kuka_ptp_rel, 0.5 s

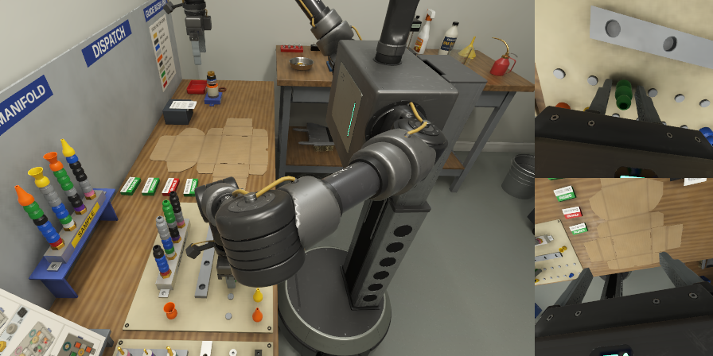R joints 141 20 -136 80 -78 50 136, 556 -288 395, 0 0 -100, 0 -100 0, 110. L joints 99 41 -125 117 -61 -6 -21, 441 301 17, -1 0 -100, -5 -100 0, 39. Torso joints 754. Base. Camera 379 734 726, -4 -76 -65, -100 4 2

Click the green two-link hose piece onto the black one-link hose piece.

R: PTP_REL {A1 0.23, A2 -0.30, A3 -0.31, A4 -0.49, A5 -0.23, A6 0.49, A7 -0.53}
L: PTP_REL {A1 -0.06, A2 0.05, A3 0.29, A4 -0.03, A5 -0.28, A6 0.07, A7 -0.02}
L: GRIP(18.0)
SET_torso({t1 -3.0})
